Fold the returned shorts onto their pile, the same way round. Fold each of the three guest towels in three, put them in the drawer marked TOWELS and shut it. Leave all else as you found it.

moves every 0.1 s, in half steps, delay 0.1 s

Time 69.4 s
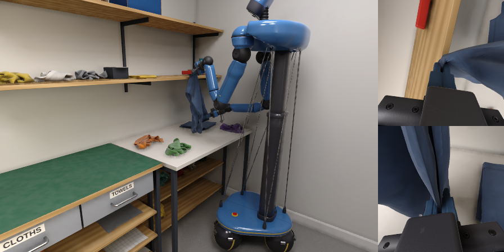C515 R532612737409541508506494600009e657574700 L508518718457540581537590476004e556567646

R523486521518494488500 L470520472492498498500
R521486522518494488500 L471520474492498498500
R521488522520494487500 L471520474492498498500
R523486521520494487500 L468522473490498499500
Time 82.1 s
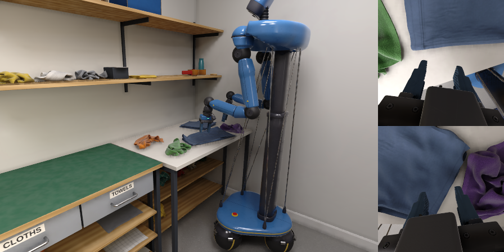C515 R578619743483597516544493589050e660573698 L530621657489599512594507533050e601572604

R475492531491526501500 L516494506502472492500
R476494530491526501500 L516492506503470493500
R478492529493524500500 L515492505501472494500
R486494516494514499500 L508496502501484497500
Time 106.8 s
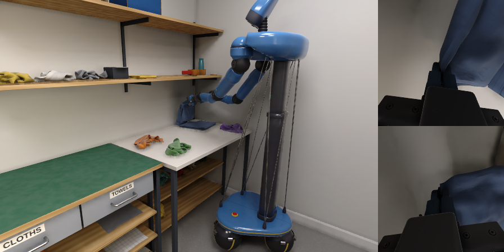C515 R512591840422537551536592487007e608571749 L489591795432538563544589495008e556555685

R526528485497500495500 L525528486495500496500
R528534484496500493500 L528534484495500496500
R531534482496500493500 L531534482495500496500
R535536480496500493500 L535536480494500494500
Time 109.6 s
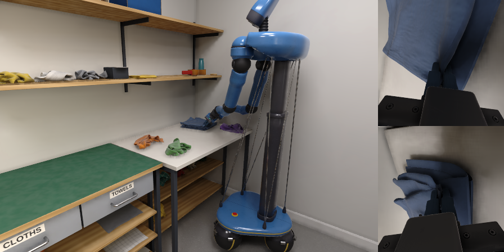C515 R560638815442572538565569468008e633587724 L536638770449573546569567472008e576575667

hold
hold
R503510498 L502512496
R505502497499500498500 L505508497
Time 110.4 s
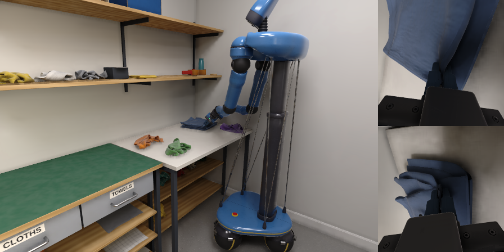C515 R561637814441572538564569468007e634588723 L537637770450573547569566471008e576576665

R514498496 L515506490
R511500495500500500517 L513506491499500498516
R507500496 L508504495
hold
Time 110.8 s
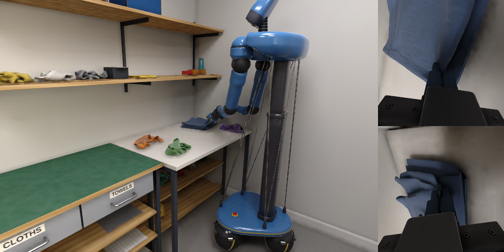C515 R564636813441571538564570468007e636588720 L540637768450573547569566471008e577578663

hold
hold
hold
hold
hold
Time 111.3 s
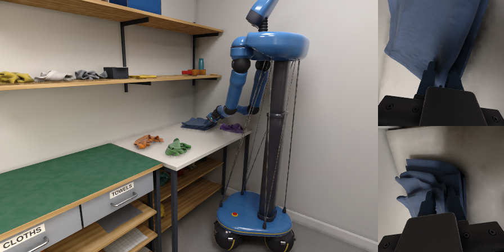C515 R564636813441572538564569468024e636588720 L540637768450573547569566471023e577578663

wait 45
R500498500
R502498499 L502506496
R509492496 L509500492
R518486491 L518492488
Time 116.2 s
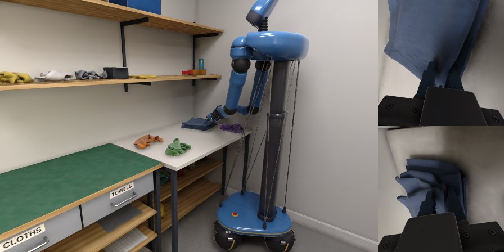C515 R564636813441572538564569468024e636588720 L540637768450573547569566471023e577578663

R521482489 L522486486
R523482488 L523482488
R521482489 L521482489
R518484488502498499526 L517482486499498498526
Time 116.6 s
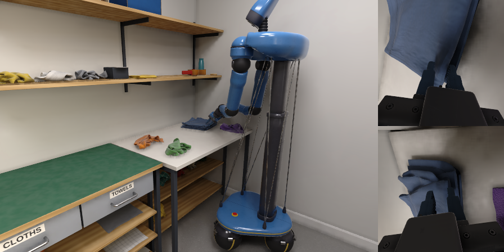C515 R569632811441572538564570468024e638589717 L545634765450574546570565470024e579580659

R511480483506488491500 L505480468501490490500
R501476480511478483500 L495478448502480482500
R496474476511474481500 L489476438503476479500
R495472474510474479500 L487474437505476478500
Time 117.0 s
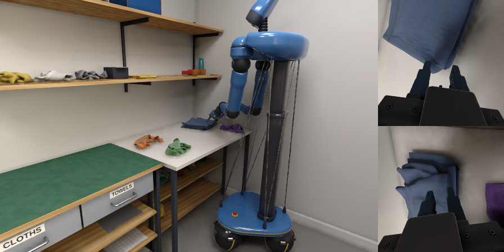C515 R571628807443574535573565480024e639589714 L546629757453578542578559479044e579583653

R496472476512474478500 L487476437504476476500
R498472478513472480500 L489476438502476477500
R498474478511472481500 L490476440503474479500
R499474479511474481500 L490476440503474479500
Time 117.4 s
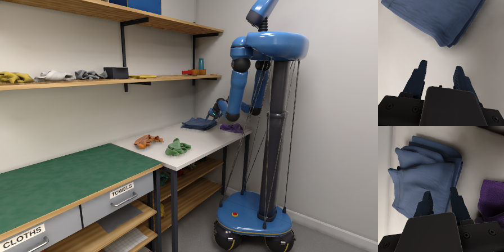C515 R570621801449580531585553502041e639589714 L543623743460584537590544496050e578586644

R498474478511474481500 L490476440502476477500
R495472477511472481500 L489476438502476477500
R482472480510472482500 L481482438500478481500
R469474485511470483500 L472490439499478484500
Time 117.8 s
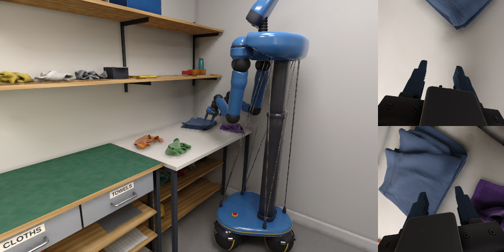C515 R569615796455585529589539524050e638589715 L541618729469590532595528514050e577588637

R461478485509470485500 L471494440497478485500
R461478485509470485500 L471494440497480485500
R462476486507470486500 L470494439497480485500
R462474486507470486500 L470492439497480485500
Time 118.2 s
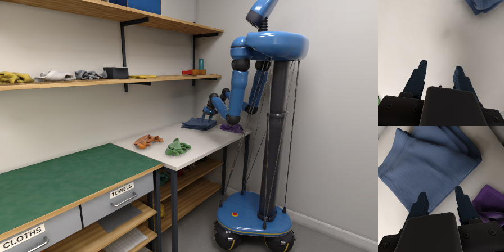C515 R561610793459588525584526547050e633588720 L535617715475593526594517529050e577589631

R463474483510470486500 L470492439497478485500
R463476483510470486500 L471492438497478485500
R462476486509470485500 L472492439497480485500
R462474486509470485500 L471492440497480485500
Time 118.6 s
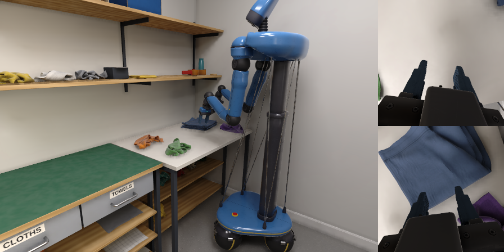C515 R552605790464590523573513567050e626586724 L528615701483596521590506544050e577589626

R462476486507470486500 L471492440497478485500
R465478487508474487500 L473494444499480487500
R480486491505484492500 L484496465500488493500
R495494496
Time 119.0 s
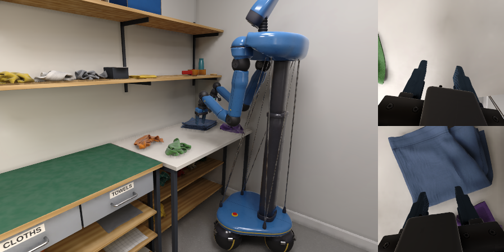C515 R544600787469593521558501581050e617583728 L522613689490598518582497557050e576589624

hold
hold
hold
hold
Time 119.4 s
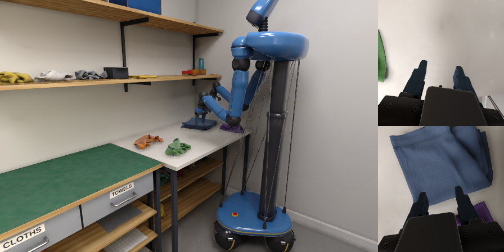C515 R545599787469593521558501582050e617583729 L522613689490598518582498557050e576589624

R500500500 L497500499
R501500502 L496500500
L498500501
hold
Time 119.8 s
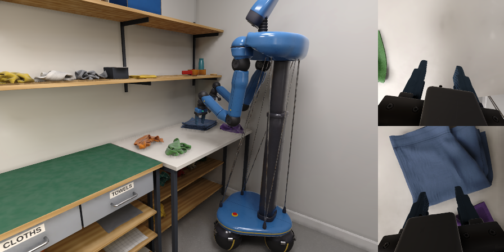C515 R545600787469593521558501582050e617583729 L521613689490598518582498557050e576589624

R500500500
hold
B499501500
B496506500
B491513499
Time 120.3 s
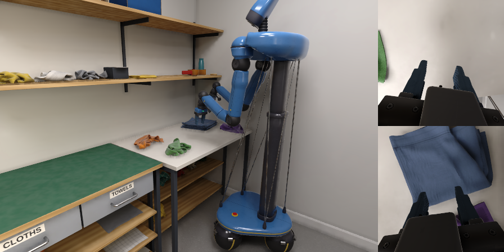C515 R545600787469593521558501582050e617583729 L522613689490598518582498557050e576589624

B487519498
B483525498
B479530497
B476535497
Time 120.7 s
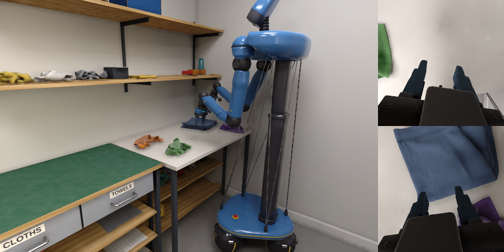C515 R545600778469593521558501581050e617583719 L522613680490598518582498557050e576589615

B475538497
B473540497
B472541496
B471542496
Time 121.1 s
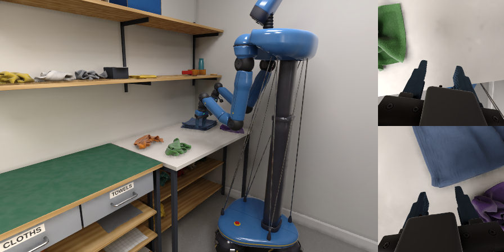C515 R546600759469593521559501581050e617583699 L522613661490598518583498556050e575589595

B471542496
B472541496
B474538497
B476535497
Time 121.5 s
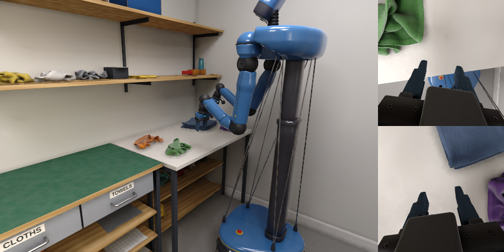C515 R547599736469593522560501580050e618583677 L522613639491598519584498555050e574589573

B479531497
B482526498
B486520498
B490514499
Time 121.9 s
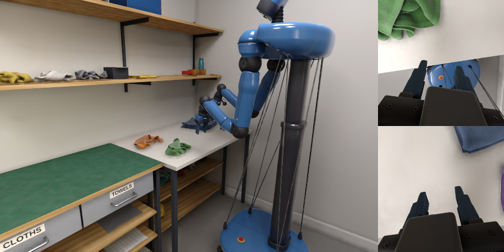C515 R548599720470593522560501580050e618583660 L521613623491598519584497554050e573589556

R500502504 B495508499
B498504500
B500504500
B500507500
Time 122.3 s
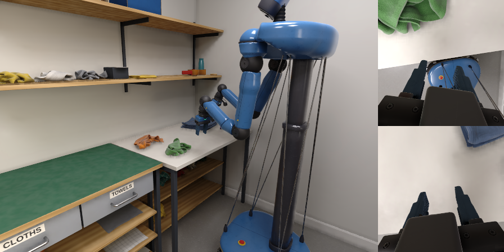C515 R548599715470593522561501579050e618583654 L521613618491598519584497554050e573589551

B499512499
R498496494502500499500 B497518499
R498496494 B497523499
B497527499
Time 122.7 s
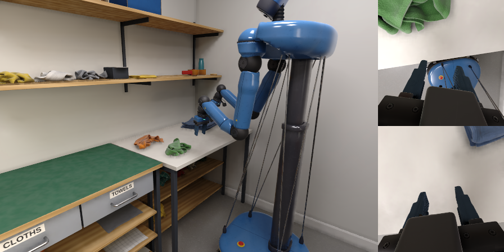C515 R546600712470593522561501579050e615583650 L519613615491598518584498554050e570589547

B497530499
L498500501499500498500 B497533499
B497537498
B496541498
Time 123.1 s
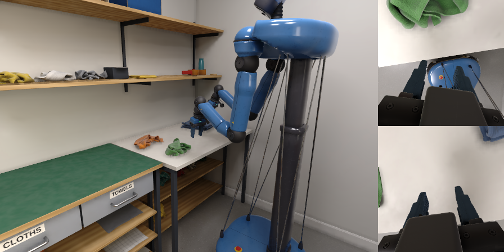C515 R539600700470593523561500579050e608583639 L512613603491598518584498553050e563589536

B495544498
L500500496 B495547498
B495550498
B495553498
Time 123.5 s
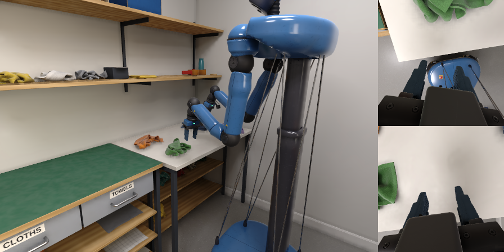C515 R530600684470593523562500579050e599583622 L502613587492598518585497553050e552589520

B494555498
B494557497
B494558497
B494559497
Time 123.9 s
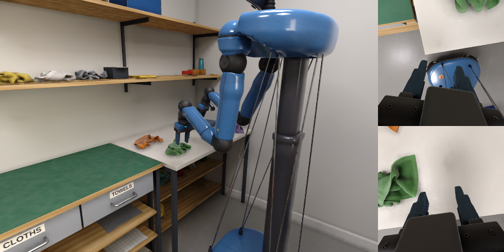C515 R517600664470593523562500578050e586583602 L489613567492598518585497552050e539589500

B494560498
B494561498
B494561497
B494561497
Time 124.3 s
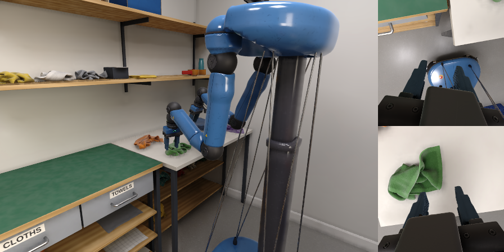C515 R504600642471593523563500578050e572583579 L475613545492598518586497552050e525589477

B494560497
B494559498
B495558498
B495556498
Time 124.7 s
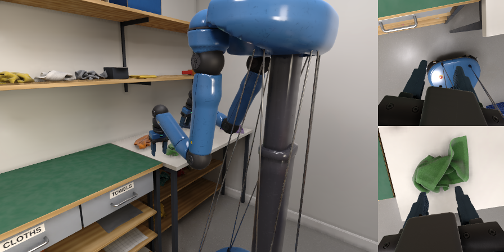C515 R491600619471593524563500577050e558583556 L460613523492598519586497551050e510589455

L500500500 B495554497
B494552497
B495550498
B495547498
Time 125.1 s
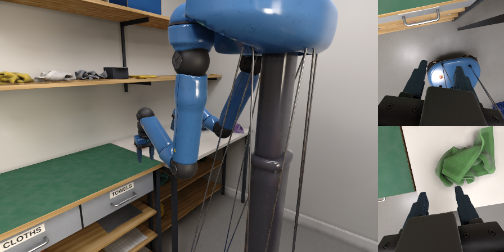C515 R478600600471593524564500577050e545583536 L447613504492598519586497550050e496589435

B496544498
B496541498
B496537499
B496533499
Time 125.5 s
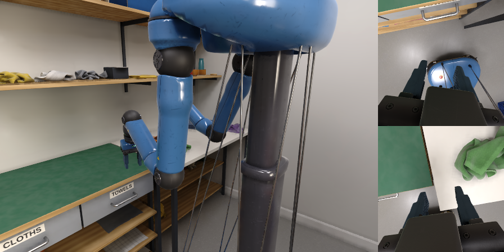C515 R468600583471593524565500576050e534583519 L436613487492598519587497550050e485589419

B497529499
B498526499
B498521499
B498517499
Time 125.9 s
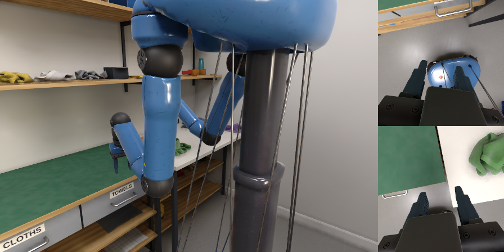C515 R461600572471593524565500576050e527583508 L429613476492598519587497549050e477589408

B499512499
B499508500
hold
hold
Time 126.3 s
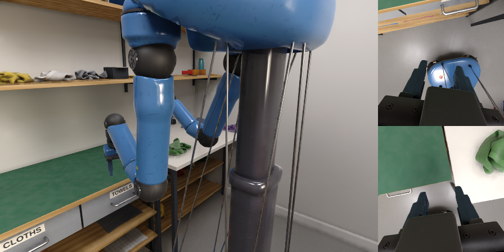C515 R457600567471593524565500576050e524583503 L426613472493598519587497549050e474589403

hold
hold
hold
hold
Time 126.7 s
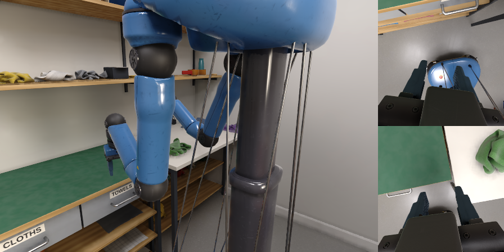C515 R458600568471593524565500576050e524583503 L426613472492598519587497549050e474589403

R492514477509488499495
R488530455515474497500
R488536448517470496500
R486534449519470497500
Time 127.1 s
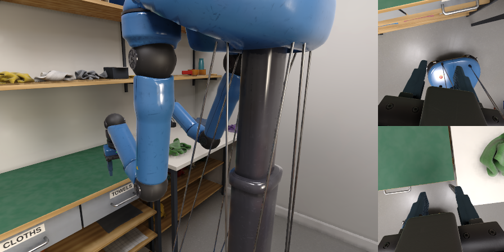C515 R456603563470592526557495582050e526585498 L426613472493598519587497549050e474589403

R483534449519468497500
R483536449518470498500
R483536449518470498500
R483534449518470498500
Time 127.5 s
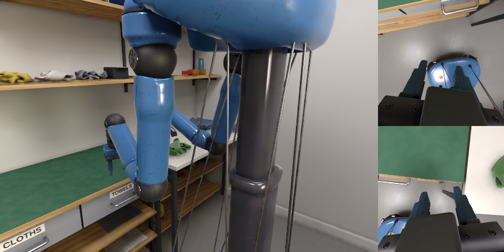C515 R452611551465588532536481591045e534588489 L426613472492598519587497549050e474589403

R483534449518470498500
R485536448517470496500
R485536448518470495500
R485536450519470497500
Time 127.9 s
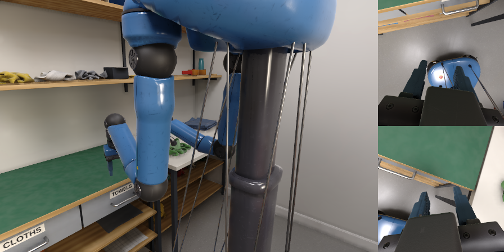C515 R449619540459584535514468594045e541589482 L426613472492598519587497549050e474589403

R482544457518470495500
R482554464519472492500
R480556470522474493500
R480558470522474493500
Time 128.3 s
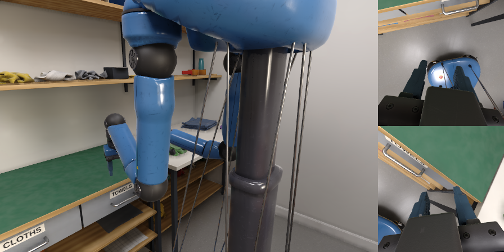C515 R445629530455581538492454588045e545590479 L426613472492598519587497549050e474589403

R482556469521474491500
R482556469521474491500
R479556468522474493500
R481556467521474491500
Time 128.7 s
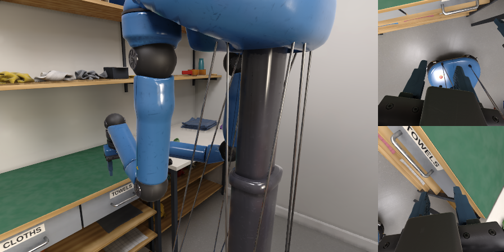C515 R440642523452577542472441576045e546590479 L426613472492598519587497549050e474589403

R481556467521472491500
R479556468521472491500
R479556468521474491500
R483552470519476492500
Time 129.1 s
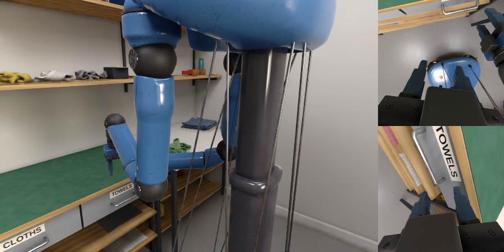C515 R436655516448573544453432557045e543590479 L426613472492598519587497549050e474589403

R490532480512486497500
hold
hold
hold
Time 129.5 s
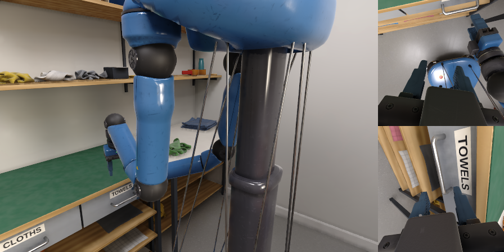C515 R433662512445570545445429544045e539589479 L426613472492598519587497549050e474589403

hold
hold
R501500502
hold
hold
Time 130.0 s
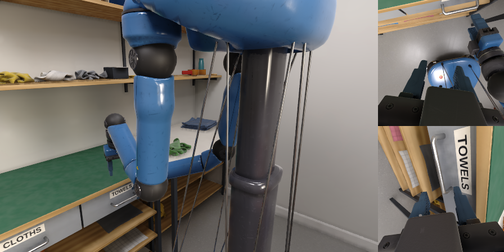C515 R433662512445570545446429545045e539589479 L426613472492598519587497549050e474589403

hold
R485518514500498500487
R471538528
R462546534
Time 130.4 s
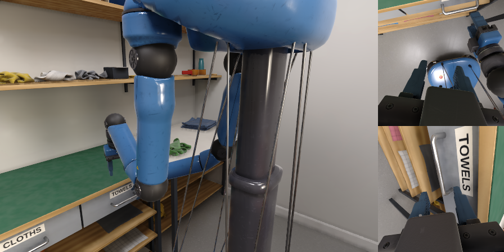C515 R431665514445570544445429544043e537589479 L426613472492598519587497549050e474589403

R466544532
R472534523
R481524515
R486518511
